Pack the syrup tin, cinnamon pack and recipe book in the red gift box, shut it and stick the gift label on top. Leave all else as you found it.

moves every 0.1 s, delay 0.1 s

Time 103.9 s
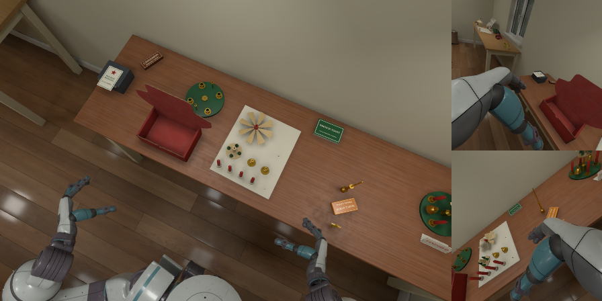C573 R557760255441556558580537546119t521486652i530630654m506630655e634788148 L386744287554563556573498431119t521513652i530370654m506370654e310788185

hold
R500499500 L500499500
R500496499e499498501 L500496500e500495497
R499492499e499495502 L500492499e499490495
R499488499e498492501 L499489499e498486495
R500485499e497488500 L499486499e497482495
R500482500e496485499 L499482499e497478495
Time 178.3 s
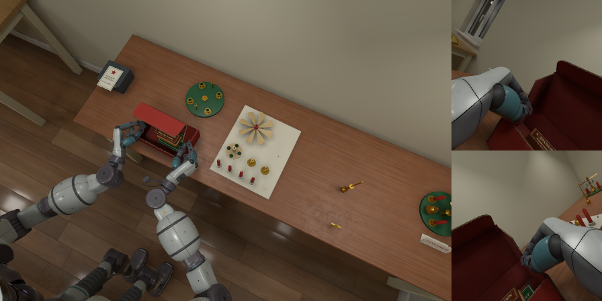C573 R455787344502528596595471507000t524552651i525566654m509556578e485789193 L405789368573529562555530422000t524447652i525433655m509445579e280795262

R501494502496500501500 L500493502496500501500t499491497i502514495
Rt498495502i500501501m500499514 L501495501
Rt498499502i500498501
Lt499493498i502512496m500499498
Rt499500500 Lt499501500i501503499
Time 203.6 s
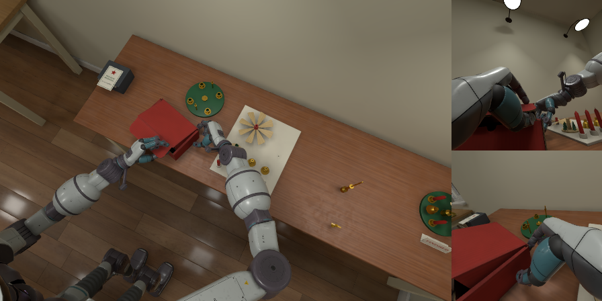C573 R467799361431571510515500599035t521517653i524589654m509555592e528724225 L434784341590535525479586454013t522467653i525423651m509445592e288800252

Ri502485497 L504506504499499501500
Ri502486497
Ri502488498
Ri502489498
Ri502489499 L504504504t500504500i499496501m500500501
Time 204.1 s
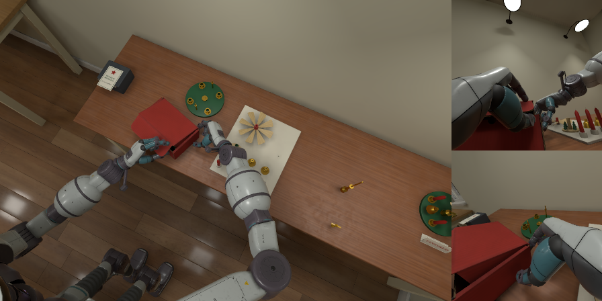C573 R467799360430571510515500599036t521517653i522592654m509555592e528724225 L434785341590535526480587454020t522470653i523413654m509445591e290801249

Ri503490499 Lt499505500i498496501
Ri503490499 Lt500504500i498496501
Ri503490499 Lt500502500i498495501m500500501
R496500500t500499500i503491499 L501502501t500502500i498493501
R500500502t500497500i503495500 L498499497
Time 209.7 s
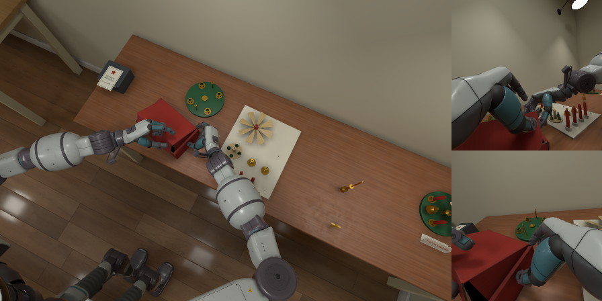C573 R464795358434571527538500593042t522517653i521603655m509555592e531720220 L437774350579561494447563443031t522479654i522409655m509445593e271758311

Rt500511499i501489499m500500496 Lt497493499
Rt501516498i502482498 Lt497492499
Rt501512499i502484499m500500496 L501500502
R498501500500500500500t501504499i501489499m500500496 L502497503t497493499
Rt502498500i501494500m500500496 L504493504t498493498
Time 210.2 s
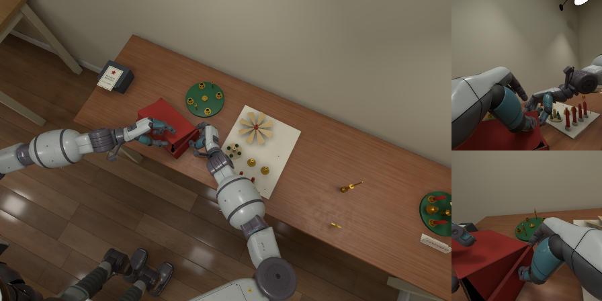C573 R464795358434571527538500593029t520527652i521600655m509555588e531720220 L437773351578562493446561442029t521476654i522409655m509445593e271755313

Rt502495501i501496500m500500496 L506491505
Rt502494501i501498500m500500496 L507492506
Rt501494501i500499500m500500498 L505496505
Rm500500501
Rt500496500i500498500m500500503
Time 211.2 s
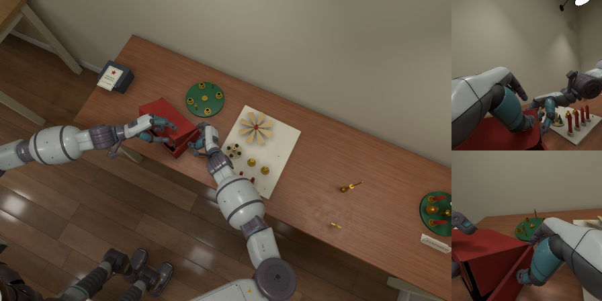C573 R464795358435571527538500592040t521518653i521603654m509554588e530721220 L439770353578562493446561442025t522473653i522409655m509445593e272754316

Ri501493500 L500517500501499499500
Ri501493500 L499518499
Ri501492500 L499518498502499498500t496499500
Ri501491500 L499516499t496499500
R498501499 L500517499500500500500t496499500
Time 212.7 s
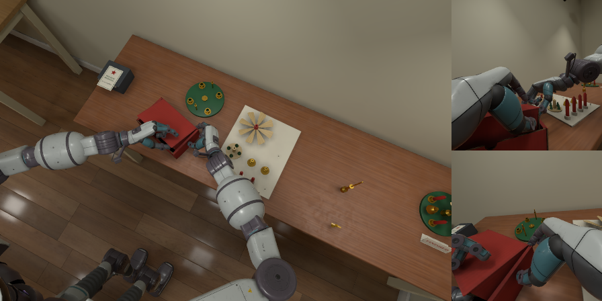C573 R464795359435571527538500592040t521517653i522600655m508555593e530721220 L438784351576565491444557440030t521477653i522409655m509445593e273758312

L496504495491500508500
L494506493490500510500
L493509492489501510500t499496499
L494510492489501510500
Ri500496500 L495511493489500510500t501498500
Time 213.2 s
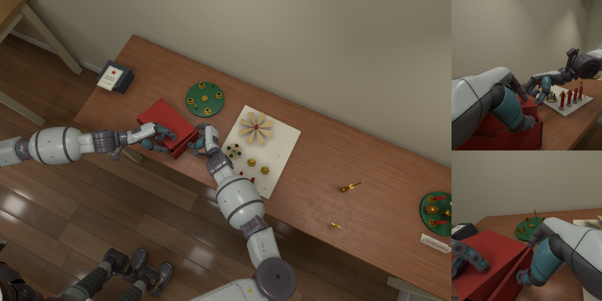C573 R464796358435571527538500592038t521517653i522595654m508555593e530721220 L435786348568571483439542433025t519473653i522409655m509445593e271746320

Ri500499500 L496510495490500510500t502500500
Ri500501500 L497507497t502503500
Ri500503500 L499502499498501503500t502504500i500503499
Ri499505500 Li499503499
Ri499506500
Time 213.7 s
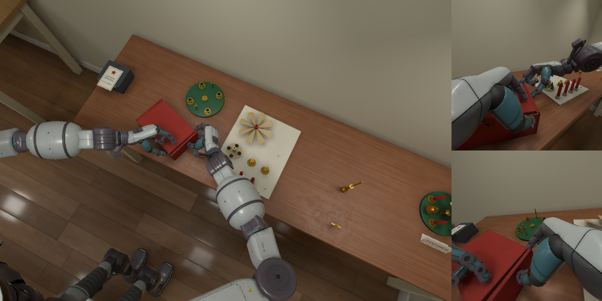C573 R463796358434571527538500593036t521517653i522592654m508555593e530721220 L433790345558576472434524428026t520472653i522407655m509445593e272737326

hold
L498501499499501501500
Ri500501500 L494503497496503504500
Rt501500500 L492505496494504506500i500501500
L494506498495503506500
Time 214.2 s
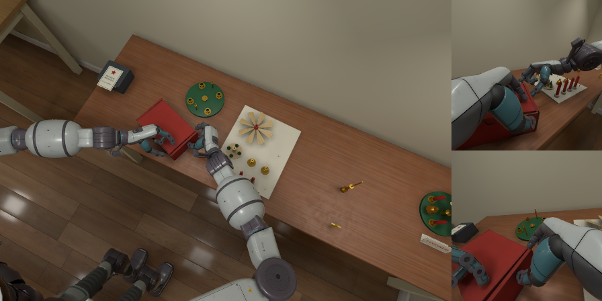C573 R463796358434571527538500593039t521517653i521598654m508555593e530721220 L432790345557577470433521429027t521474653i522409654m509445593e273733328

L497506499496501504500
hold
hold
Li499503500
hold
R504498497 L499499500i499504500
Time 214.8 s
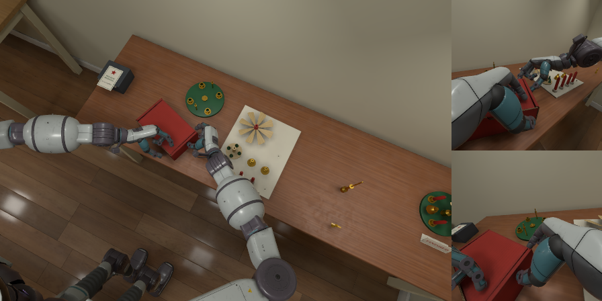C573 R463796358434571527538500593040t521517653i522599654m508555593e530721220 L430791344551578463430513430028t521474653i522408655m509445593e273728331

R513493491500502500500 L497488500
R520487482500504500500t500503500i500497500 L493480501498498502500t500498501i500504500
R522480470500508500500t500507500i500494500 L485479503495494502500t500494500i500505500
R518476461500512499500t500510500i501491500 L476487503491490502500t500496500i501506500
R513473456499516499500t500511500i501489500e506509443 L468495504489487502500t500495500i501506500
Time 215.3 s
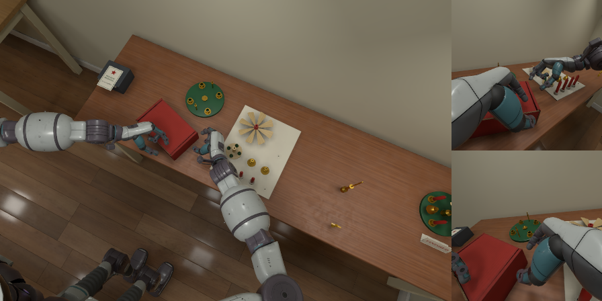C573 R471789349437571532546500589033t522521653i522595654m508555593e534721209 L425785345552577462434508425021t521471653i522413655m509445593e270725330

R508470455499517499500t500510500i501489500e505502447 L465499506488486502500t500496500
R506469455500517499500t500509500i501489500e504496452 L464503508487486503500t500496500i500502500
R506471456500517499500t500509500i501489500e504491456 L465503509487486503500t500498499i500503499
R506473458499516500500t500509500i500496500 L467502512488486503500t501495499i501507499m500500498
R504477463499514500500t500503500i500496500 L468502514488486503500t500501500i500501500m499500500e480486488
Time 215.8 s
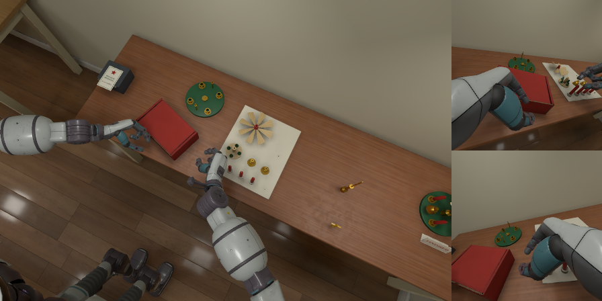C573 R476774326451572549571499571010t522536653i524578655m508554593e536721181 L407784348559571461456487411013t522466653i523420654m509445593e255722322

R503482472499511500500t500503500i500497500 L468503517488486503500t500498500i500501500e483486490
R502489483499507500500t500501499m500500499 L470502521488485503500t499501501i499496501m500500501
R501496493t500509498i501492498m501500497 L472503524488485503500
Rt500502500i500499500m501500500 L473502527488486503500
Rt500503499i500497499m500499500 L474503528488486503500i500499500
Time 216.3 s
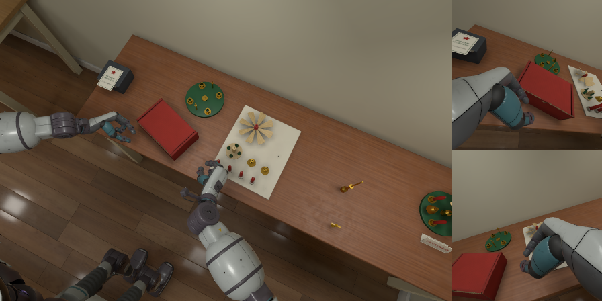C573 R478767316459573555580500560000t522543652i524572654m509555591e536717171 L391785359566565463482466408013t521465653i523419655m509445592e246716316

Rt499496501i499504501m500500502 L474502528488486503500
Rt500498501 L474501528488486503500
L474501528488486503500e496491499
L474502528488486503500
L474502528488486504500
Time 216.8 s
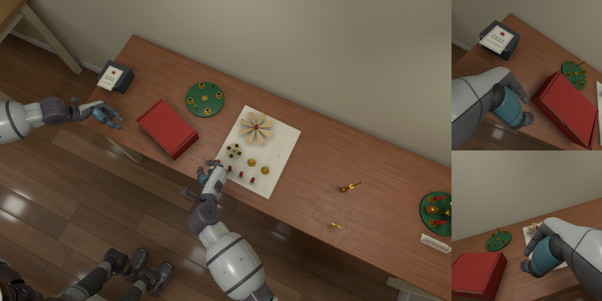C573 R478767316459573554580500560003t521541653i524575655m509555593e536717172 L378785373573560467507445416013t521465654i523419655m509445593e243712314

R500500500 L475502528488485504500
L475501528488485503500
L475501528488486503500
L474501528488486503500
L475502527488486503500
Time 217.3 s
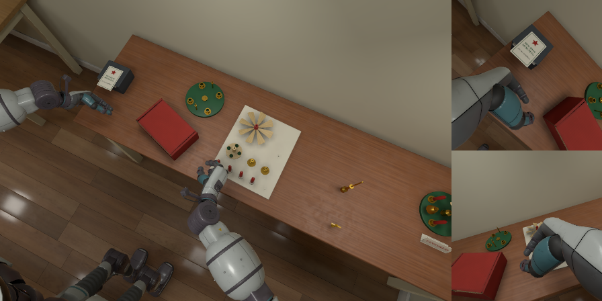C573 R478767316459573554580500560003t521541653i524575655m509555593e536717172 L364786388578557474530429436013t521465654i523419655m509445593e243710315

L474502527488486503500e505496506
L475502527488486504500
L474501528488485504500
L475502528488485503500
L475501528488486503500
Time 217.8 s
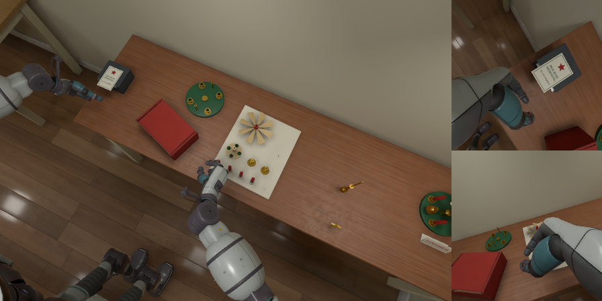C573 R478767316459573554580500560003t521541653i524575655m509555593e536717172 L351786403581556483548420463013t521465654i523419655m509445593e245709317

L475501528488486503500
L476501526489487503500
L480502522491489503500
L486501516493492502500
L494500508
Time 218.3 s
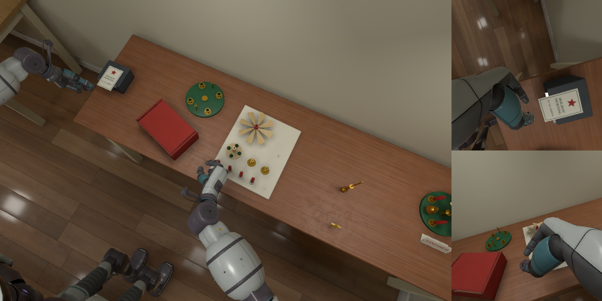C573 R478767316459573554580500560003t522541653i524575655m509555593e536717172 L339787416582557490556418491013t521465654i523419655m509445593e251711322

hold
hold
hold
hold
L508508501500499501500
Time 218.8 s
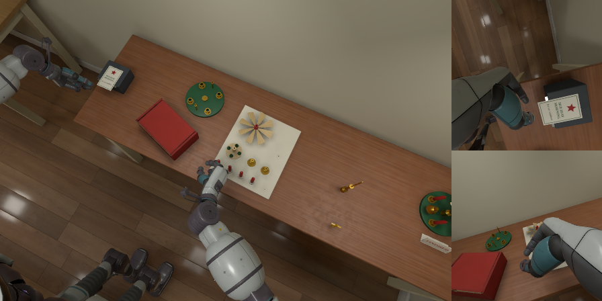C573 R478767316459573554580500560003t522541653i524575655m509555593e536717172 L338787417582557491557418494013t521465654i523419655m509445593e252711323

L515515502500498501500e510503507
L519517503500498500500
L518512505
L515509506500499500500
L512505508
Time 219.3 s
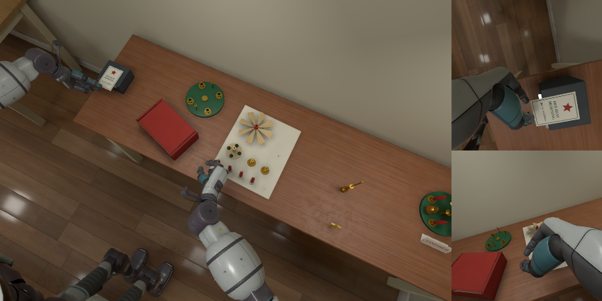C573 R478767316459573554580500560003t522541653i524575655m509555593e536717172 L346793419582557493557418495013t521465654i523419655m509445593e257713326

L510503509
L509502509
L506501506
hold
hold
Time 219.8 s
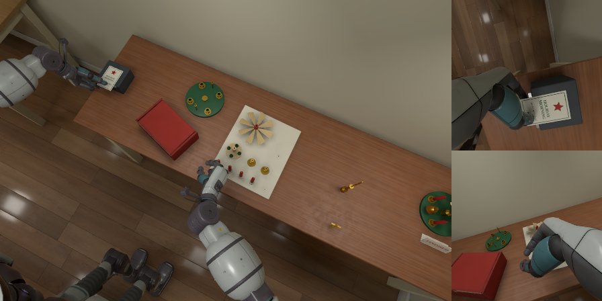C573 R478767316459573554580500560003t522541653i524575655m509555593e536717172 L350794423582557493557418496013t521465654i523419655m509445593e263715329

hold
Lt500495500i500505500
Lt500494500i500506500
Lt500494500i501506500
Lt500494500i501507500
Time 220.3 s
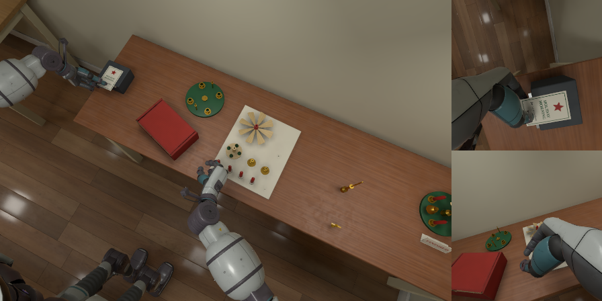C573 R478767316459573554580500560003t522541653i524575655m509555593e536717172 L350794423582557493557418495006t521461654i523423655m509445593e263715329

Lt500495500i501506500
Lt500495500i501506500
Lt500500499i501507500
Lt500497499i500503499
Lt501493498i501505498m500500499
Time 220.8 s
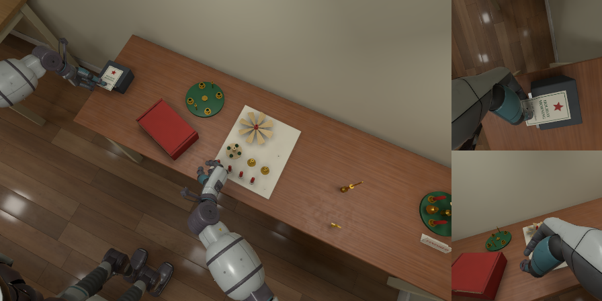C573 R478767316459573554580500560003t522541653i524575655m509555593e536717172 L350794423582557493557418495000t521457654i525432656m509445593e263715329

Lm500500496
R497501505 L500497499t501492498i501503499
R491503515 L499491498i500503499m500500496
R485505526501499500500 L497484496i500505498m500500496
R480507535e495522540 L495478493t500494498i501507497m500500496
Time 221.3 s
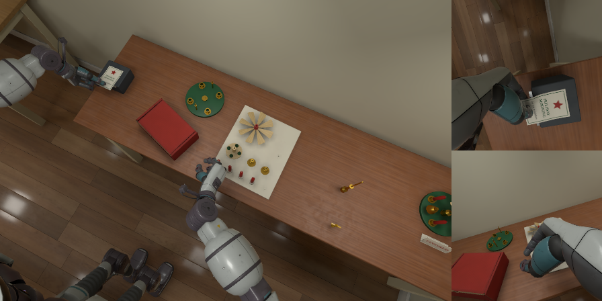C573 R475768320458573554580500561003t522541653i524575655m509555593e536719175 L350792422582557493557418495000t522453653i525434655m509445588e262715329

R477508540e492524547 L494473487t499494498i501507497m500500496
R475508543501500501500e489525550 L493469482t500494498i501507498m500500496
R475509543501499501500e487525548 L501474477499502500500t500493498i501508497m500500496
R475509543e485523548 L518482472499504499500
R476508542501500500500e483520545 L536489471499507498500m500499497
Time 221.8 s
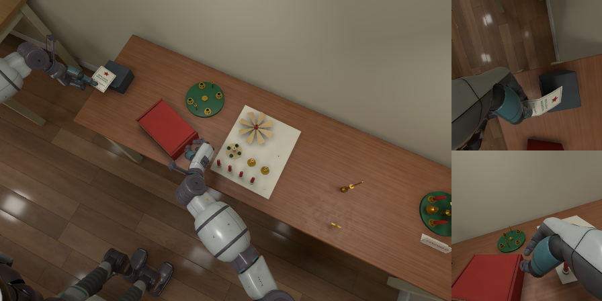C573 R463772341456572554578500562003t522541653i524575655m509555593e532731198 L349778413582557493557418495000t522452652i525436654m509445581e254709325

R478509540501500500500e482517541 L545495471498508498500
R481507534e484514534 L549498471498508498500
R486505525501500500500e488511525 L550500471498508498500
R491502515e493507515 L549499471498508497500
R496500506501500500500 L549498470498507497500
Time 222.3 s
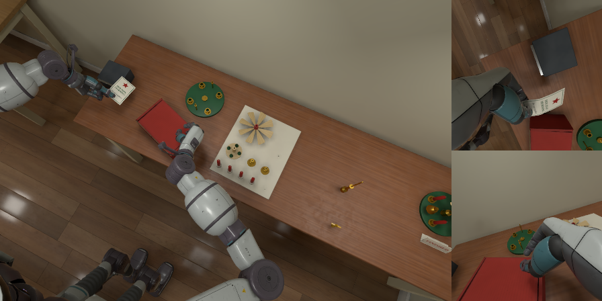C573 R454776358456571554578500563003t522541653i524575655m509555593e524739218 L370777399582555482554416490000t522451652i525436654m509444579e259710328

L549498470499507498500e522505512
L550499471499508498500e524505513
L550499472499508498500e526507513
L549502471498507498500e528510513
L548498472498507498500e528508512
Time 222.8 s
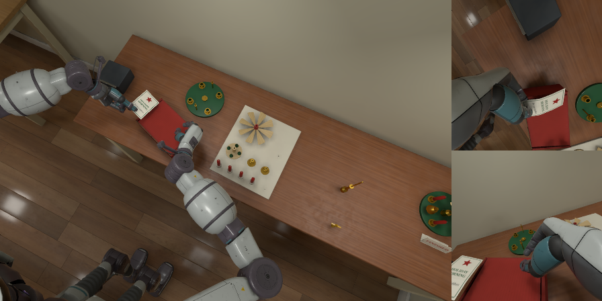C573 R453776360456571555578500563003t522541653i524575655m509555593e523740220 L399776382580551468549414485000t522451652i525436654m509444579e271714334

L545499473498507498500e529508511
R500500500 L539499477499506498500e526507509
L531499482499505498500e521505507
L519499488
L508499495
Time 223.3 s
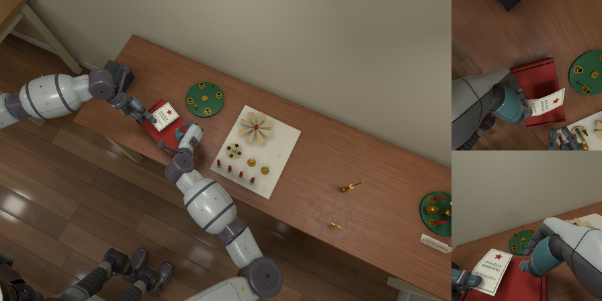C573 R453776360456571555578500563003t522541653i524575655m509555593e523740220 L419775370578548459544412482000t522451652i525436654m509444579e285717339

hold
L499500501
hold
hold
R492502509 L500507499
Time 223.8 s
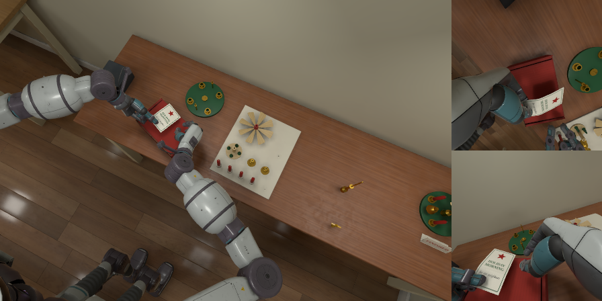C573 R453776360456571555578500563003t522541653i524575655m509555593e523740220 L420775369578547459544412482000t522451652i525436654m509444579e286718340

R482503519 L500515497
R473505528500499500500e482510532 L499520497
R472507530e479509534 L499519498
R476514525e480511527 L499518498
R483521517e482513517 L500514497
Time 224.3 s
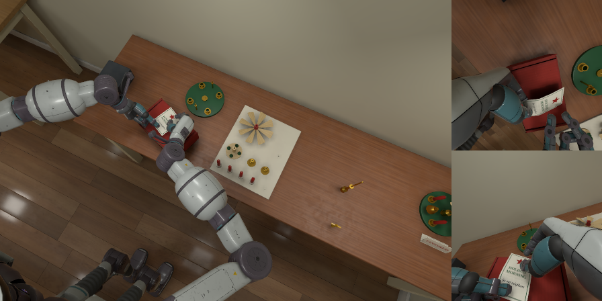C573 R442778372455571554577500564003t522541653i524575655m509555593e516744231 L420783368578547458544412482000t522451652i525436654m509444579e286721339

R491525508e488513507 L500509497
R497522502
R500519500
R500515500t499499500
R499511499
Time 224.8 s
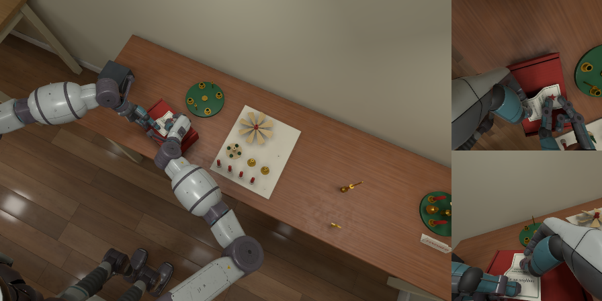C573 R439789375455571555577499564000t524544653i524575655m509555593e510749235 L420786367578547459544412482000t522451652i525435654m509444579e286722339

Rt497496501
Rt496495501
R499508500 L501500501
Rt495494501 Lt499495499i501507498
Rt494493501i499501501 Lt500498499i501502499
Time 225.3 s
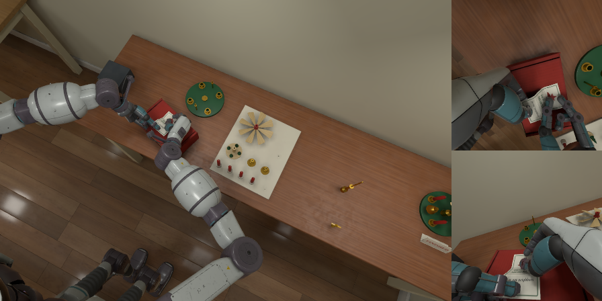C573 R439789375455570556577499563000t524544653i524574654m509555593e510750235 L420786367578547459544412482000t522451652i525434654m509444579e286722338

Lt500501500i500500499
Rt493492501 Li500499500
Lt500502500
Rt493492501i499503500 Li500499500
Ri499504501 Lt500503500i500498500
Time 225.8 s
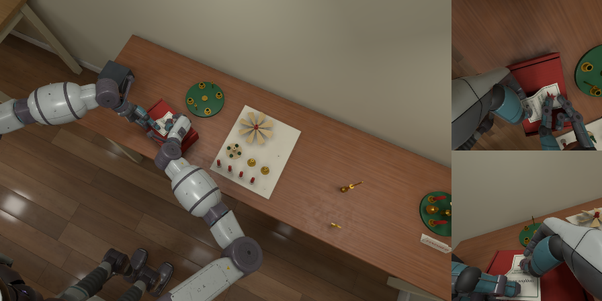C573 R439789375456570556577499563000t523543653i524573655m509555593e510750235 L420786367578547459544412482000t522453652i525432654m509444579e286722339

Rt492491502 Lt500507501i499491500m500501503
Lt500507501i498488500m500502505
Rt491490502i499504501 Lt500506501i498489500m500501509
Rt491490501 Li499494500m500499506
Lt500502500i500498501m500500504
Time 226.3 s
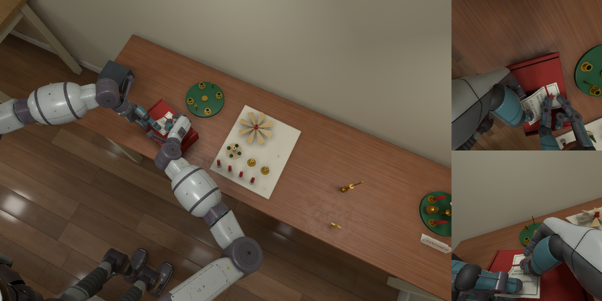C573 R439789375455570556577499563000t523543653i524574655m509555593e510750235 L420786367578547459544412482006t522461653i523422654m509446586e286722339

Rt491489501i499504501 L499501500m500500503
Rt490489501 L491500495m500500503
Rt490488501i499505500 L483499491i499498501m500500503
L478497498m500500503
L480496510i500501500
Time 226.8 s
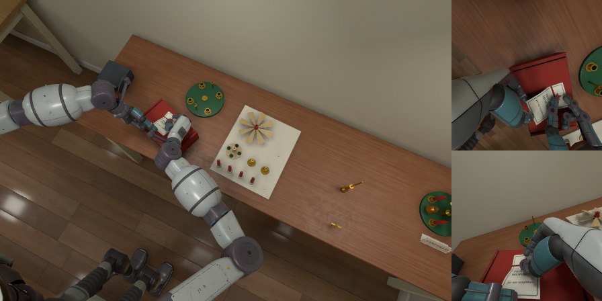C573 R439789375455570556577499563001t523543653i524574655m509555593e510750235 L416786365578548459544412482009t522462653i523420655m509445590e282722337

Rt493492501i499503501 L484496522
Rt498500500i501497500m500500498 L489499526
Rt499503499i501495499m500499496 L494505520
R499508499 L498512510i500501500
R495508495i500496499m500500496 L499510503e501500500
